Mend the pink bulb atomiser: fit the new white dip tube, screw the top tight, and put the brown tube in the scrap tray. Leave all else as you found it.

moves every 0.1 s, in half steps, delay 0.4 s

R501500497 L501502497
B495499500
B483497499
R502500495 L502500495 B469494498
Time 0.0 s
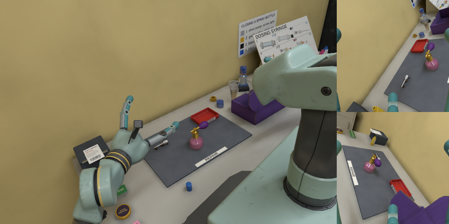C534 R574603430400507502503503600142t500418647i571541647m429541647e636653384 L470594381533507594594499466142t500582647i571459647m429459647e420644293

B463493498
B470494499
B485497500
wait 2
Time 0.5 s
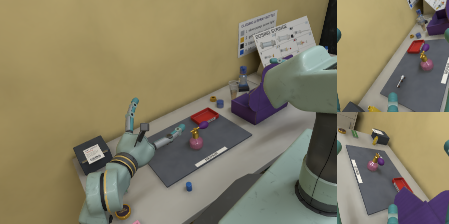C534 R580603425400507503503503600142t500418647i571541647m429541647e641653380 L476594376534507594594499466142t500582647i571459647m429459647e425644290

L493504503
hold
hold
hold
hold
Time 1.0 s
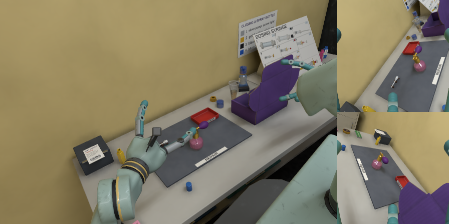C534 R584603422400507503503503600142t500418647i571541647m429541647e648653375 L480595374534507594594498466142t500582647i571459647m429459647e431644285

hold
hold
hold
hold
R501496497 L499496498
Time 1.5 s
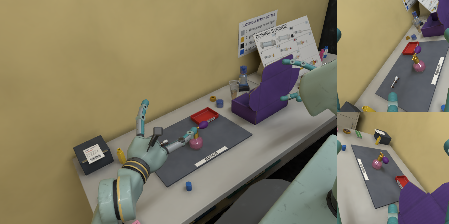C534 R585603422400507503503503600142t500418647i571541647m429541647e648653375 L482594373534507594594499466142t500582647i571459647m429459647e431644285

R499484498e501480502 L499484498e498480501
R499464498e499462503 L499466498e499462503
R499446498e500446504 L500446496e499444503
R500436496e501438508 L500436496e496434506
R500442496e502442506 L500440496e498438505
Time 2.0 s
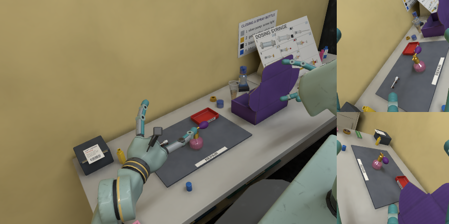C534 R585602422400507503503503600142t500418647i571541647m429541647e648653375 L482594373534507594594499466142t500582647i571459647m429459647e431644285

R500444496e501444504 L501446497e497442503
R501450497e500448500 L501452497e500450500
R501454497e499448498 L501454497e501452497
R501464497e498454494 L499464496e506460493
Le506476493
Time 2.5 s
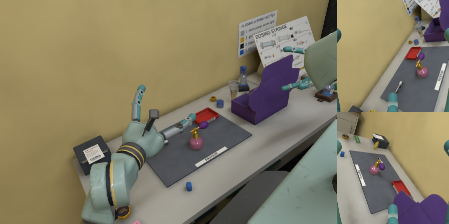C534 R585591422400507503503503600142t500418647i571541647m429541647e648643376 L482582373534507594594499466142t500582647i571459647m429459647e430633286

hold
L501502497
R499500498
hold
hold
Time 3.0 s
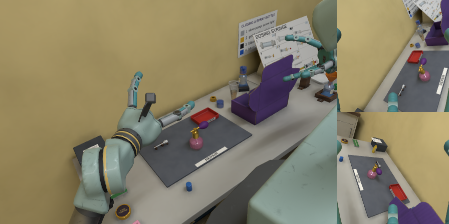C534 R585583422400507503503503600142t500418647i571541647m429541647e648633376 L481574373534507594594499466142t500582647i571459647m429459647e431624285

R485508491494492496500t500505500i496498500m504498500 L497502499500502496500t500495500i495503500m505503500
R470516484484484491500t500512500i490494500m510494500 L494502500501506493500t500488500i489506500m511506500
R449526469472474485500t500511500i490494500m510494500 L491504504502510488500t500488500i490506500m510506500
R438532454463468478500t500509499i491495499m509495499 L490504506500512485500t500491500i491505500m509505500
R431536441455464473500t500506500i491495500m509495500 L489502511501516480500t500494500i490506500m510506500
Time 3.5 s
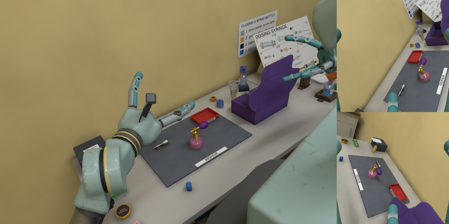C534 R585583422400507503503503600142t500418647i571541647m429541647e648633375 L482574373534507594594499466142t500582647i571459647m429459647e431624285

R430538433451464468500t500505500i490494500m510494500 L490500513499518477500t500495500i490506500m510506500
R431536431446466463500t500506500i490494500m510494500 L487498516500522474500t500495500i491505500m509505500
R432534428445468460500t500507500i490494500m510494500 L488498518501524471500t500493500i490506500m510506500
R435532429445472455500t500508500i490494500m510494500 L486498519501526470500t500492500i491505500m509505500
R437532428444476451500t500508500i490494500m510494500 L489498520501526470500t500492500i496502500m504502500
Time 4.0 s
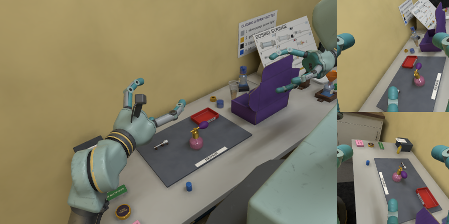C534 R574589413404518479485528595113t500434647i555532647m445532647e649629379 L480574375542503591590490459112t500566647i554469647m446469647e433628284

R437532430447482448500t500508500i491495500m509495500 L489498520501526470500t500492500i497502500m503502500
R436532431448488446500t500508500i496498500m504498500 L489498520501526470500t500496500i499500500m501500500
R436532431449492443500t500509500i497498500m503498500 L488498518500526468500t500493500i485508498m515508498
R434532434450496440500t500502500e465454562 L488498518498528468500t500499500i499500500m501500500
R435532436452500440500t500509498i485491496m515491496e449470561 L488498518498528468500t500492499i493505499m507505499
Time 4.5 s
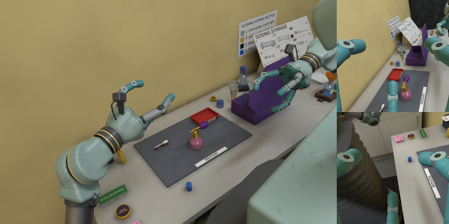C534 R560597398420531450482568571082t500445647i540523647m460523647e649620388 L478573379557493582577471443087t500555647i543475647m457475647e437632286

R433532436455504436500t500503500i499500500m501500500e431492560 L489498520499528470500t500499499i506497500m494497500
R432532437459510435500t500505500e417512555 L489500520499528470500
R430530438462514433500 L488502518499528470500t500502500
R427532441466518432500 L485506517498528468500
R426532446468522431500 L484508515498526468500
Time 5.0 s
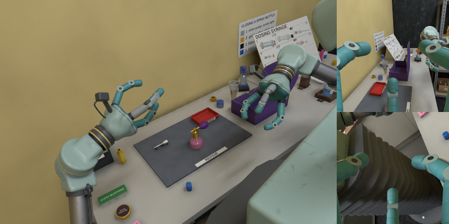C534 R546604384438540432514591540058t500457646i530517645m470517645e644610400 L475573383569479569556455430070t500547647i536479646m464479646e442635293

R422532452472526431500 L483512511499526470500
R419532459477530432500 L483516507499528470500
R414532474481534432500 L484518502499528470500
R413532494485536431500 L485520500499528470500
R419530520488540432500 L488522496499528470500
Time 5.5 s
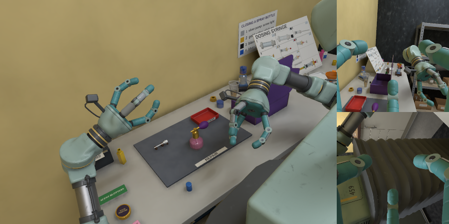C534 R531611372452548426560579512065t500459646i535521647m465521647e624614410 L473573387575463554529445422079t500548646i541476646m459476646e448637301

R427524543493542434500 L490522496497528471500
R441518563500546435500 L491522493497528471500
R453512575505548438500 L491522493499528470500
R465508583508550439500 L490522491499528470500
R473506588513550441500 L492522490499530470500
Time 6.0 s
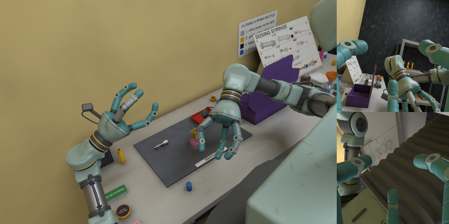C534 R514617370462560430591539484065t500459646i535521647m465521647e600616417 L469576387575447539500441420079t500548646i541476646m459476646e453638307

R481506592516552444500 L492522490499530470500
R486504594522552448500 L492522490499530470500
R491506594527552450500 L492522490500528472500
R493506595531552455500 L492520490500528474500
R496508597537552457500 L493518492501526476500
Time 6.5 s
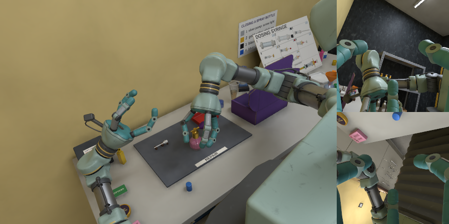C534 R505620387471578444588499452065t500459646i535521647m465521647e587605422 L467580386568432525470442424079t500548646i541476646m459476646e458639310

R498512598540550460500 L491516495500522478500
R501518592542546466500e461450500 L492514497500520483500
R502526585540542471500 L492512497500516485500
R502532564535534479500 L495510498502514488500
R501536540526524485500 L497508499501510491500
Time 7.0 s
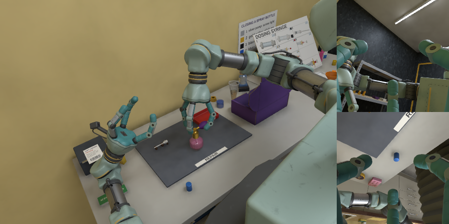C534 R503622409485595471560485421065t500459646i535521647m465521647e580589425 L464584384557419512445451433079t500548646i541476646m459476646e463639314

R501526519516514491500
hold
hold
hold
hold
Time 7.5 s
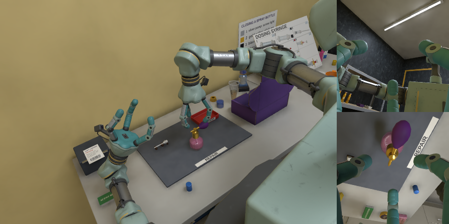C534 R504628425499600498535498406065t500459646i535521647m465521647e574582425 L463586384550414506433457439079t500548646i541476646m459476646e465638317

hold
R502502495 L500500496
R501502493 L501502493
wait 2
L501500497
hold
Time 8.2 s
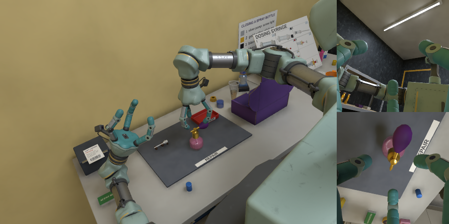C534 R504629425500600500533500406065t500459646i535521647m465521647e573582425 L463586384550413506433457440079t500548646i541476646m459476646e465638317

hold
R501518497t500505500i496497500m505497500
R502534495502498499500
R502552495t500505500i495497500
R503554497503496501500t500505500i495497500m505497500
R503552497501498502500t500505500i495497500m505497500
R501544497t500505500i495497500m505497500
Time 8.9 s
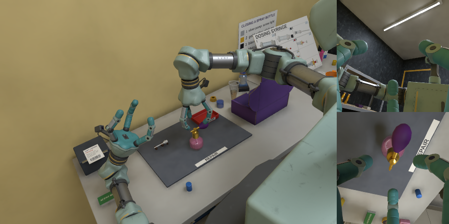C534 R504630425500600500533500406061t500462646i534519647m467519647e574583425 L463586384550413506433457440079t500548646i541476646m459476646e465639317

R501538497t500505500i495497500m505497500
R501532497t500504500i495497500m505497500
R501522497t500504500i495497500m505497500
Rt500504500i495497500m505497500
Rt500504500i495497500m505497500
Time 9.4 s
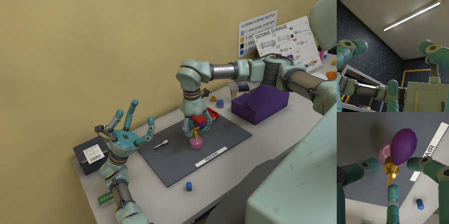C534 R504641425500600500535501406044t500469646i526515647m474515647e575589424 L463586384550413506433457440079t500548646i541476646m459476646e465639317

Rt500504500i495497500m505497500
Rt500504501i495497500m505497500
Rt500504501i495497500m505497500
Rt500505500i495497500m505497500
Rt500502499i498499499m502499499
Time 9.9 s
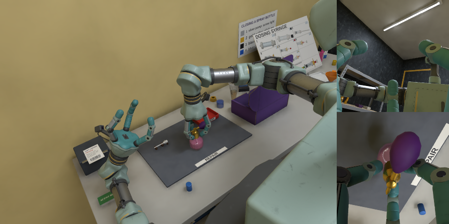C534 R504644425500600500535501406029t500476646i519511647m481511647e575592424 L463586384550413506433457440079t500548646i541476646m459476646e465639317

Rt500508496i490494494m510494494
Rt500515493i482490489m518490489
Rt500518491i478487486m522487486
hold
hold
hold
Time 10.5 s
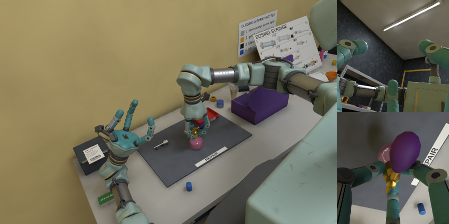C534 R504644425500600500535501406020t500480647i515509647m485509647e575592424 L463586384550413506433457440079t500548646i541476646m459476646e465639317

hold
R499498498
hold
hold
hold
R501478497
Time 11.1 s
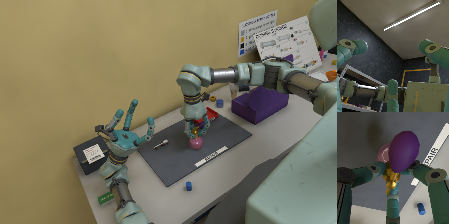C534 R504644425500600500535501406018t500481646i514508646m487508646e575592424 L463586384550413506433457440079t500548646i541476646m459476646e465639317

R500454496500502500500
R496424491500510504500
R493406483499520507500
R487388473498532512500
R483376464495540515500e487458501
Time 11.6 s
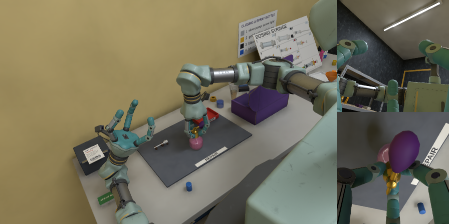C534 R504643425500600500535500406018t500481646i514508647m487508646e575592424 L463586384550413506433457440079t500548646i541476646m459476646e465639317

R478372457494544517500e480456499
R478372455492546518500
R475376454491548516500
R474376452490550517500e476444494
R474378450488550518500e475442493
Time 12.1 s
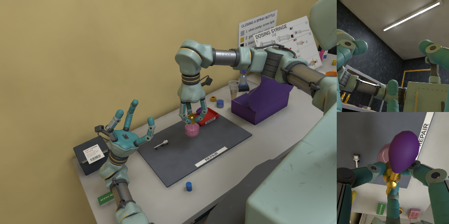C534 R502621421492600500517501401018t500481646i514508647m487508646e574582425 L463586384550413506433457440079t500548646i541476646m459476646e465639317

R473382448486550519500
R472384447484550519500
R471384445483550517500e465442484
R469384445481550518500e462442481
R467384444481548518500i478489486m520487487e461438477
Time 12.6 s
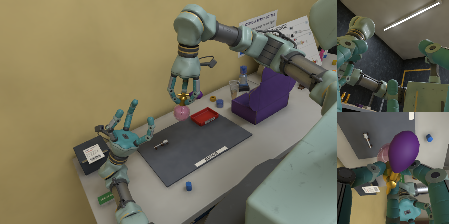C534 R496595411479598498481494402018t500481646i514508647m487508646e570572424 L463586384550413506433457440079t500548646i541476646m459476646e465639317

R465388441480546519500e459436473
R462396438481544516500e458436470
R463414440482538514500
R463440446485530510500
R468480457487524510500
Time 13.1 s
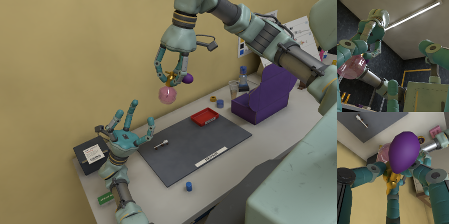C534 R489570400465593496449477417018t500481646i514508646m486508646e562560421 L463586384550413506433457440079t500548646i541476646m459476646e465639317

R471516471489520509500
R477548481489518509500e486548508
R482560488490518506500e494556511
R484544487490514506500e491538506
R484518483493512505500e484522498
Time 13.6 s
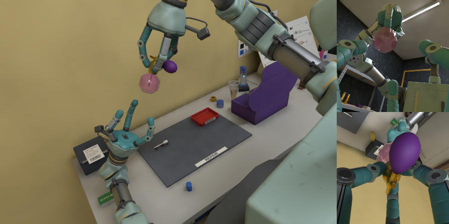C534 R481556389455589495433463435018t500481646i514508646m486508646e553550415 L463586384550413506433457440079t500548646i541476646m459476646e465638317

R489498483495506504500e484502493
hold
R500498496
hold
hold
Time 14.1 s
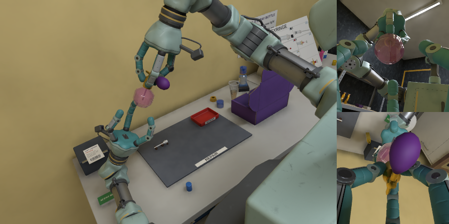C534 R476564386451587494429456446018t500481646i514508646m486508646e550559416 L463586384550413506433457440079t500548646i541476646m459476646e465639317

Ri479487486m521488486
hold
hold
R503502497
hold
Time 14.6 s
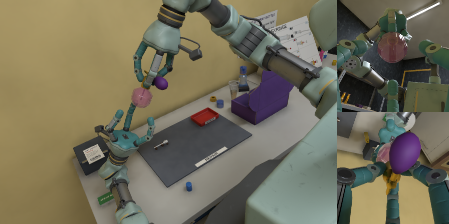C534 R476563386450587494429455446018t500481646i514508646m486508646e549559416 L463586384550413506433457440079t500548646i541476646m459476646e465639317

hold
hold
L510490498499500498500t500496500i496502500m504502500
L519480499t500495500
L523472499501500497500t500495500i496502500m504502500
L523470499501500497500t500495500i496502500m504502500
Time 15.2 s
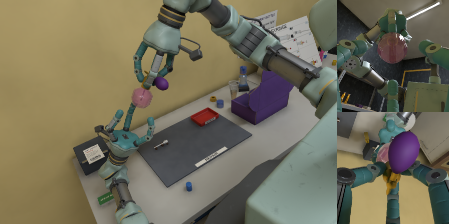C534 R476563385450587494429455446018t500481646i514508646m487508646e549559416 L463586384550413506433457440079t500548646i541476646m459476646e465639317

L522470500t500495500i496502500m504502500
L519472499t500495500i496502500m504502500
L516474498t500495500i496502500m504502500
L514478498t500496500i496503500m504503500
L510486498t500496500i496503500m504503500
